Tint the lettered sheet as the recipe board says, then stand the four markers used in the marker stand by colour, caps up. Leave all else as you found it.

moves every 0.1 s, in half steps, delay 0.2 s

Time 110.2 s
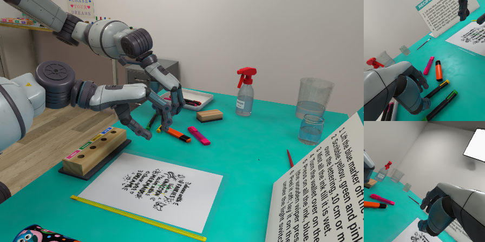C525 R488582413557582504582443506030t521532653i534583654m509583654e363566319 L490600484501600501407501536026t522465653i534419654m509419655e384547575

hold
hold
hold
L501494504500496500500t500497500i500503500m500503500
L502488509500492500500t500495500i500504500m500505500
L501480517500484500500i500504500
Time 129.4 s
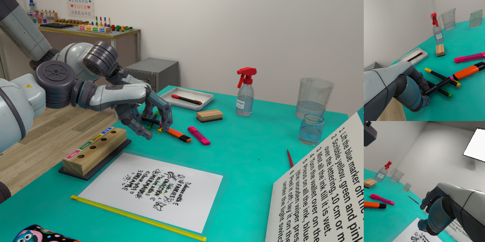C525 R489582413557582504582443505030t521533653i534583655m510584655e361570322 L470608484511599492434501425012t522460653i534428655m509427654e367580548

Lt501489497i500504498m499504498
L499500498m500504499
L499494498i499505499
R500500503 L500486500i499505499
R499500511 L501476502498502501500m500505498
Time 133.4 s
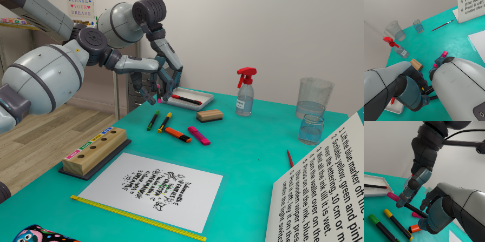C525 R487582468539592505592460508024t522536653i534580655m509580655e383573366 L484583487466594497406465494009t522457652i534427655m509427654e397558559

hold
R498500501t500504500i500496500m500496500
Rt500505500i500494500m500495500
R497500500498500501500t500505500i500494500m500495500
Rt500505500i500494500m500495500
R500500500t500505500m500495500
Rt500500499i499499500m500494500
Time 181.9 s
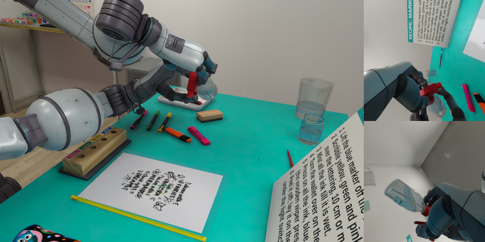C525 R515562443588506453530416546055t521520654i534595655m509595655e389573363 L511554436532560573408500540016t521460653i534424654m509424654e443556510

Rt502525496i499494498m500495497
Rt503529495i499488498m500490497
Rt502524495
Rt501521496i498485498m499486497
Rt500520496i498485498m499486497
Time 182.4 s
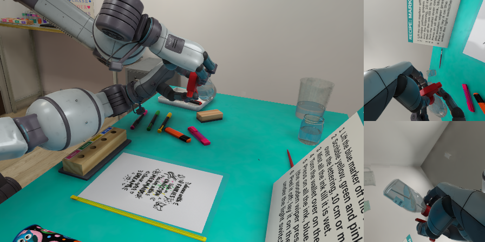C525 R515562443588506453530416546044t523529652i534593654m509593654e389573363 L511555435532560573408500540016t521460653i534424654m509424654e443556510

Rt501520495i498485497
Rt501521495
Rt501521495i499487497
Rt500510498i499494499m500495499
Rt501500500i500501500m500501500
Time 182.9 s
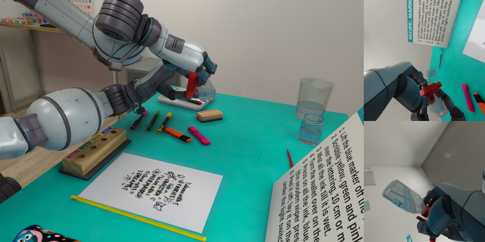C525 R515562443588506453530416546041t522529653i534590654m508590654e389573363 L511555435532560573408500540016t521460653i534424654m509424654e443556510

Rt500499500
Ri500499500
Rt500505500i499498500m500499500
Rt500505499i499499499m500499499
Rt500502499i499502499m500503499
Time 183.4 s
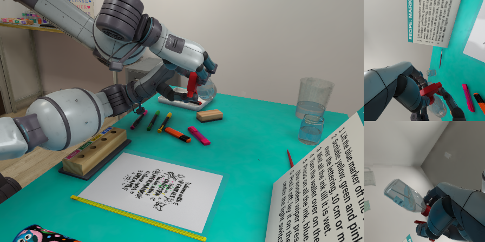C525 R515562443588506453530416546053t521521653i534595655m508594655e389573363 L511555436532560573408500540016t521460653i534424654m509424654e443556510

Rt500497499i499506499m500507499
Rt500496500i500506500m501508500
Rt500496500
Rt501497500i500500501m501501500
Rt500499500m500498500
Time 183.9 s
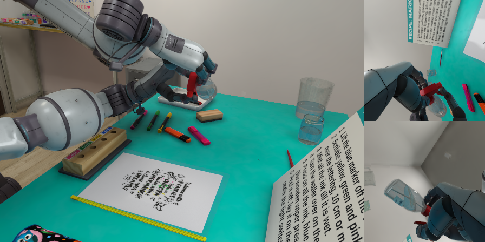C525 R515562443588506453530416546064t521517653i533601654m509601654e389573363 L511555436532560573408500540016t521460653i534424654m509424654e443556510

Ri500498500
hold
hold
Lt503467487m498519490
hold
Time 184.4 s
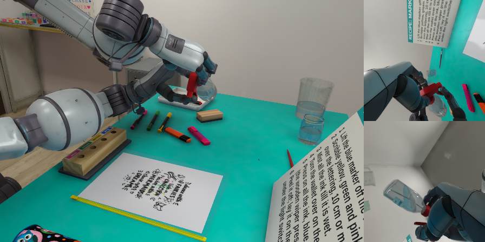C525 R515562443588506453530416546064t521516653i534600655m509600654e389573363 L511555435532560573408500540016t521460653i534424654m509424654e443556510

hold
hold
R498500491 L498498491t503466486
R494500481 L494500481
R491500465 L490500467
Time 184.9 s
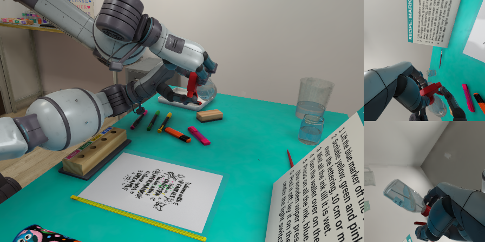C525 R515562443588506453530416546064t521516653i534600654m509600654e389573363 L511555435532560573408500540016t521460653i533424654m508424654e443556510

R489498457e488496458 L488500455
R488498452e487494454 L486498449
R488500452 L487498451
R489500462 L489500462
R492500475 L492500475
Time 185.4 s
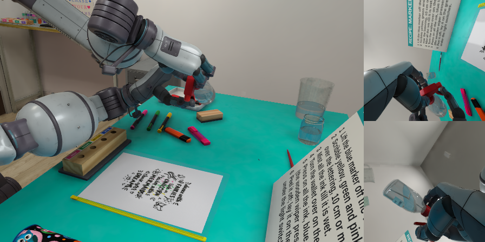C525 R512562433588506453530416546064t521516653i534600654m509600654e385572353 L508555425532560573408500540016t521460653i533424654m508424654e445557500

R498500488 L497498490
R500500497 L500498497
hold
hold
hold
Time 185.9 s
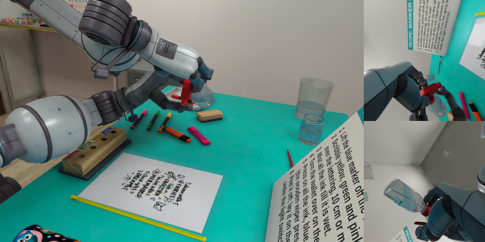C525 R511562429588506453530416546064t521516653i534600654m509600654e384572350 L507555421532560573408500540016t521460653i533424654m508424654e445558496

hold
hold
L499498498
hold
hold
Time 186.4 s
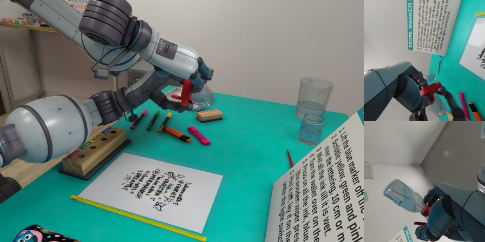C525 R511562429588506453530416546064t521516653i534600654m509600654e384572350 L507555421532560573408500540016t521460653i533424654m508424654e445558496

hold
Rt500504500i500497500m500497500
Rt500507500i500493500m500493500
Rt500510500i500490500m500491500
Rt500499500i500489500m500489500
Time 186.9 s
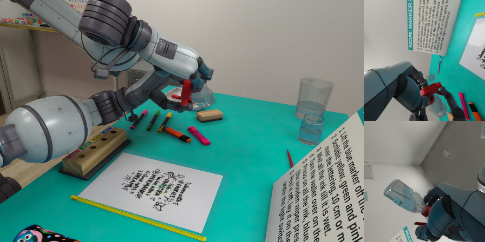C525 R511562429588506453530416546059t521518653i534597655m509597654e384573350 L507554421532560573408500540016t521460653i533424654m508424654e445558496

Rt500504500i500499500m500499500
Rt502516498i499496499m500497498
Rt503528495i499493498m500494497
Rt502527495i499489498m500490497
Rt501524495i499485497m499486497
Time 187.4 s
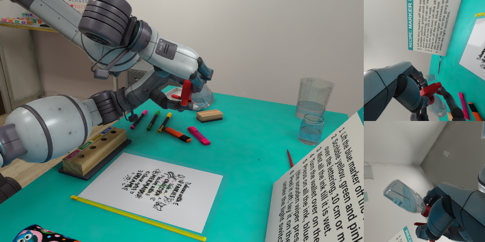C525 R511562429588506453530416546052t522521653i534593655m509594654e384572350 L507554421532560573408500540016t521460653i533424654m508424654e445558496

Ri498485497m499485497
Ri498485498
Rt501520496m500487497
hold
hold
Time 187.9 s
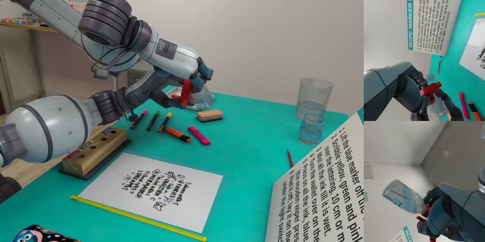C525 R511562429588506453530416546040t522529652i534589654m508590654e384572350 L507555421532560573408500540016t521460653i533424654m508424654e445558496

R493500504t500511498i499494499m500494498 L495498504e490512498
R488500508t500501500i500501500m499500500 L489498509e480524496
R482502513t500500499m500501500 L483498514e473532496
R477500517t500502500 L477498517e471534496
R477500517t501505499i500498499m500499499 L477500517e471532496
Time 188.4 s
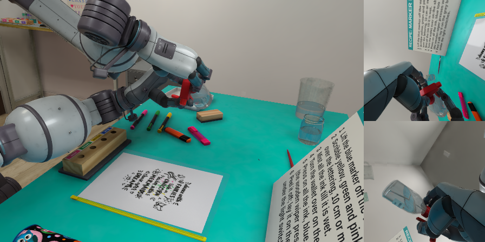C525 R510562430588506453530416546049t522523653i534592655m508592655e383573350 L506554422531561573408500540016t521460653i533424654m508424654e441562496

R482500516t501505499i500498499m500499499 L481500511e476528497
R488498510t501503499i499502499m500503499 L487500509e483518496
R491500508t501498500i499507500m501507500 L491500505
Rt500498500i499508500m501508500
Rt500497500m501505500
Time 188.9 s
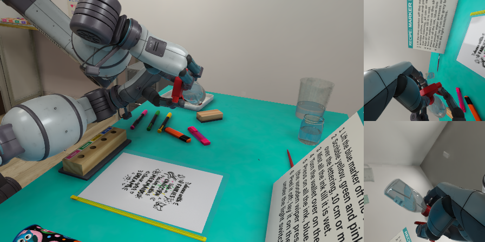C525 R505562433588506453530416546057t522519653i534596654m508597654e381575351 L501554426532560573408500540016t521460653i533424654m508424654e435568495

Rt500497500i500501500m500501500
Ri501499500m500499500
Rt500499500
Rt500501500i500499500m500499500 Lt503465486i497518494
hold
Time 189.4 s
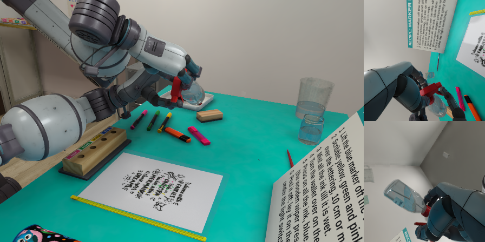C525 R505562433588506453530416546065t521515653i534601655m509601654e381575352 L501554426532560573408500540016t521460653i533424654m508424654e435568495

Rt500504500i500496500m500496500
Rt500508500i500493500m500493500 Lt503466486
Rt500510500i500490500m500490500 Lt503467487i498517494
Rt500499500i500489500m500490500
Rt500505500i500498500m500498500
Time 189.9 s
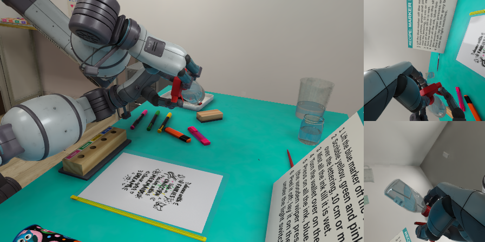C525 R505562433588506453530416546056t522519653i534596655m509596654e381575352 L501554426532560573408500540016t520460653i533424654m508424654e435568495

Rt501517498i499496499m500496498
Rt503529495i499493498m500493497 Lt503468488i498516494m500518491
Rt502527495i499490498m499490497
Rt501524495i499486498m499486497
Ri498485497m499485496 Lt502469488m498517491
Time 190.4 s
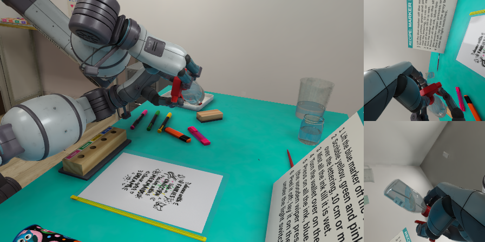C525 R505562433588506453530416546045t522527652i534592654m509593654e381575352 L501554426532560573408500539016t521460653i533424654m509424654e435568495

Ri498485497m500485496
Rt501521495
Rt501519496i499488498m500488497 Lt502467487
Rt501509499i500495500m500495499 Li498516494
Rt500501500i500501500m499500500
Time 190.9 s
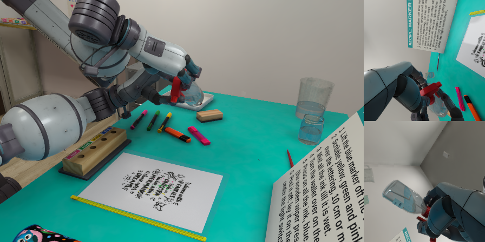C525 R505562433588506453530416546040t522529653i533589654m509590654e381575352 L501555426531560573408500539016t521460653i533424654m509425654e435568495

Rt500500499m500501500
Rt500503499i499500499
Rt500505499m500499499
Rt501505499i500499499m500500499
Rt500501500i500503500m500504499
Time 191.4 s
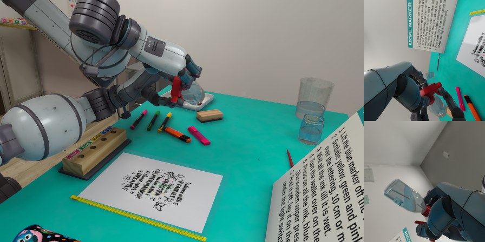C525 R505562433588506453530416546053t521521653i534593654m508593655e381575352 L501554426532560573408500539016t521460653i533424654m509424654e435568495

Rt500497500i500508500m501508500
Rt500492500i500512500m501512500
Rt500487500i500513500m501512500
Rt501486500i500509500m500509500
Rt500492500m500504500
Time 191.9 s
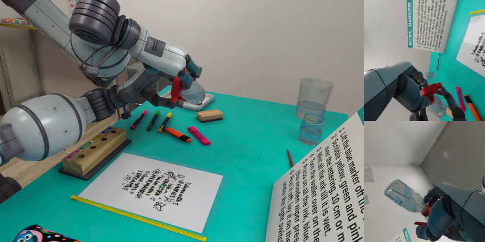C525 R505562433588506453530416546069t521515653i534604654m509604654e381575352 L501554426532560573408500540016t521460653i533424654m509424654e435568495

Rt500498500
hold
hold
hold
hold
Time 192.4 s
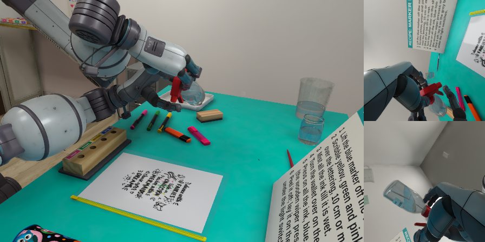C525 R505562434588506453530416546085t521505653i534610654m509610654e381575352 L501554426532560573408500540016t521460653i533424654m509424654e435568495

hold
hold
hold
hold
hold
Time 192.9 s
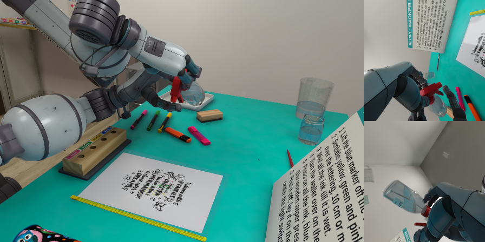C525 R505562433588506453530416546085t521505653i534610654m509610654e381575352 L501554426532560573408500540016t521460653i533424654m509424654e435568495

hold
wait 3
R498498501 L502500499e495504494
R494498502 L505500496e490510488
R484498509 L512500492e486516475
R472500513 L524498488e484518466
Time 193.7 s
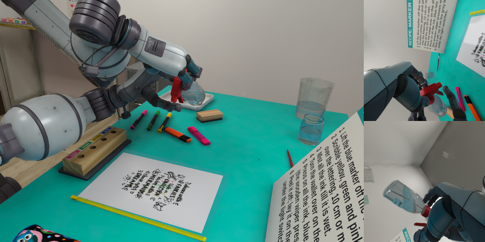C525 R505562434588506453530416546085t521505653i534610654m509610654e381575352 L501555425532560573408500540016t521460653i533424654m509424654e434569494

R467498517 L542494488e496506467
R469496516 L556486494
R478498511 L563478512500502500500
R500500500 L500500500502500499500
L474508494
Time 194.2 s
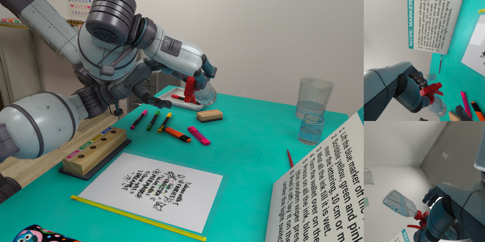C525 R497562437588506453530416546085t521505653i534610654m509610654e378577352 L513552424531561573408499539016t521460653i533424654m509424654e435569488

Lt504466486m499518491
hold
hold
R501502502
hold
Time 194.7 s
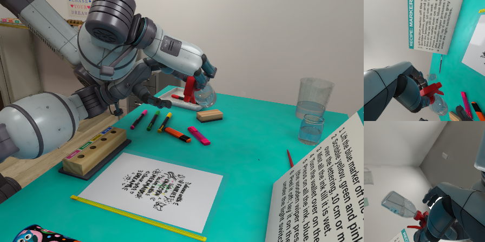C525 R498561437588506453530416546085t521505653i534610654m509610654e379577352 L509553423531560573408500539016t521460653i534425654m510424654e433571487

hold
hold
hold
hold
hold
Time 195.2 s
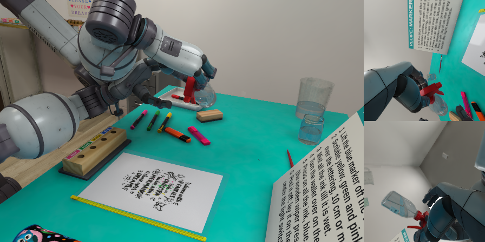C525 R498562437588506453530416546085t521505653i534610654m509610654e379577353 L509553423531560573408500539016t521460653i534425654m510424654e433571488

hold
hold
hold
hold
L502492499498500501500
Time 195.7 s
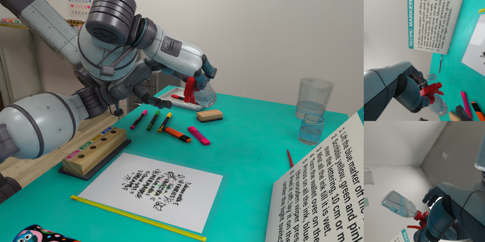C525 R498562437588506453530416546085t521505653i534610654m509610654e379577353 L509553423531560573408500539016t521460653i534425654m510424654e433571488

L504480499497500503500
L509462498494500502500
L512452498490500503500
L518446506485502507500
L525446520484504509500
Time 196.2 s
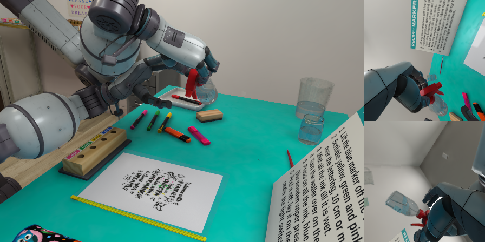C525 R498562437588506453530416546085t521505653i534610654m509610654e379577353 L511547423530565570408500539016t521460653i534425654m510424654e436568485

L536458545485508510500
L544476567483512511500e509492545
L550492589483514514500e502498564
L554500601483516514500e496498569
L557504604483516514500e493498569
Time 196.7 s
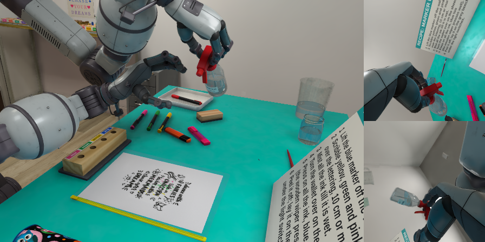C525 R498562437588506453530416546085t521505653i534610654m509610654e379577352 L521539435527578557412496547016t521460653i534425654m510424654e439565491

L557504604483516514500
R499500498 L557506604483516514500
R496498495 L557506604483518514500
R483498486 L559510603482518516500
R469496473 L560514601479516515500
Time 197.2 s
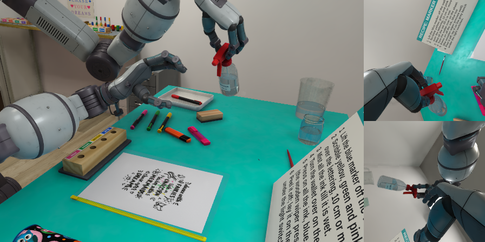C525 R498561437588506453530416546085t521505653i534610654m509610654e378577352 L536542462523589540421493561016t521460653i534425654m510424654e438563508

R454494455e466502448 L562520597477516517500t504467487
R441492443e457498434 L562522594476516518500
R439492441e453498435 L563524596476514518500
R446492449e456496445 L563524596477514517500
R462494464 L562528597477516517500
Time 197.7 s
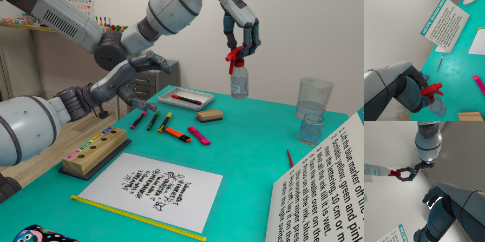C525 R486560425588506454530416546085t521505653i534610654m509610654e369577339 L553548486511598518432494573016t521460653i534425654m510424654e442555517

R476496478 L559530591479514515500
R489498491 L549536576483512514500
L537542555488508510500
L520542533494504505500
L509540513498502501500
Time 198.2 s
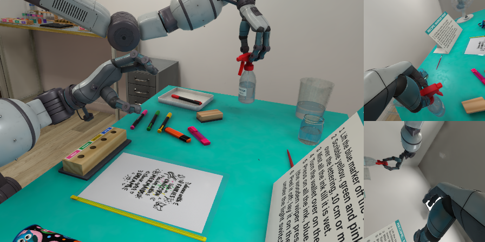C525 R480559420588506453530416546085t521505653i534610654m509610654e364577333 L566557507497600499442499581016t521461653i534425654m510425654e452538522

L503532503
L500522500
hold
hold
hold
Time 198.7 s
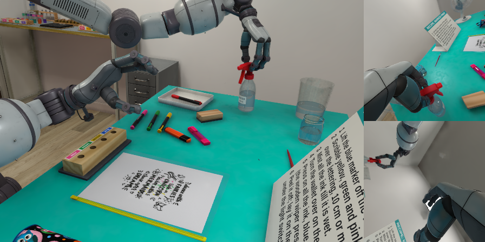C525 R480559420588506453530416546085t521505653i534610654m509610654e364577333 L568565509496600498443499582016t521461653i534425654m510425654e452538522

hold
hold
L500504500497500503500
L500512500497500505500
L502518499497500508500
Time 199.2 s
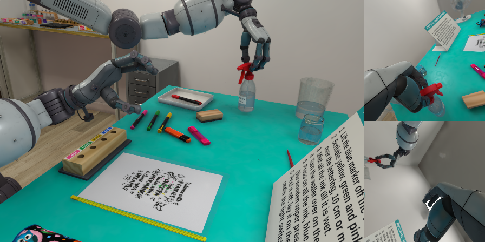C525 R480559420588505453530416546085t521505653i534610654m509610654e364577333 L567566509495600497443499582016t521461653i534425654m510425654e452538522

L502520499498500507500
L500516500498500504500
L500508500
L500504500t505466487m498517492
hold
